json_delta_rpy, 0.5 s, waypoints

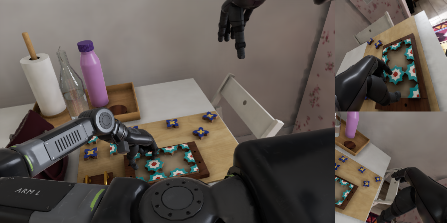R 437 22 409, 0 0 -100, 100 0 0, 96, tips 15 -12 123, 21 106 124, 4 106 125, -13 107 122, -28 104 102. L 444 268 62, -1 -1 -100, -45 89 0, 30, tips 15 -16 124, 15 -78 126, 7 -43 74, -10 -41 66, -22 -40 59. Base. Camera -105 247 621, 82 -9 -57, -15 -99 -6

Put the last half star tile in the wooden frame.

{"right": {"position": {"x": -0.3, "y": -0.2, "z": 0.1}}, "left": {"position": {"x": 77.6, "y": 62.2, "z": 0.7}, "rotation": {"roll": 0.4, "pitch": -0.8, "yaw": 35.4}, "grip": 0.32, "thumb": {"thumb_x": 0.1, "thumb_y": -0.1, "thumb_z": 0.0}, "index": {"index_x": -0.2, "index_y": 0.6, "index_z": 0.0}, "middle": {"middle_x": 0.0, "middle_y": 0.0, "middle_z": 0.1}, "ring": {"ring_x": 0.0, "ring_y": -0.2, "ring_z": 0.2}, "little": {"little_x": 0.8, "little_y": 0.7, "little_z": 0.6}}}
